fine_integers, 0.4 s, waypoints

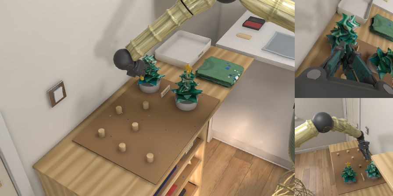R 887 -46 176, 12 -69 -72, -99 -16 -1, 5. Camera 98 1034 1151, 44 -62 -65, -83 -56 -3
88747,-4620,17597,19245,-16466,7935,508

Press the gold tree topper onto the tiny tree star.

88479,-9613,24597,21841,-13881,8968,0
